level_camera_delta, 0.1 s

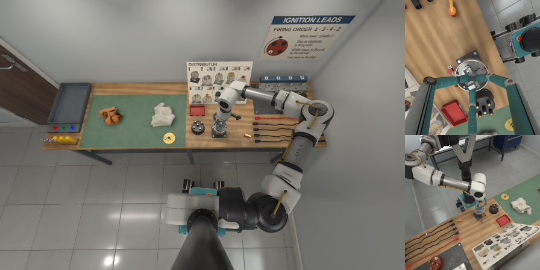R 111 987 450, -2 100 1, -84 -1 -55, 11, tips 0 -12 198, 9 5 199, -12 6 199. Base. Camera 1921, 0 93 36, 100 0 0

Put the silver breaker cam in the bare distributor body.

R500507500500500500489t500511496i486493494m517489493 B500500500
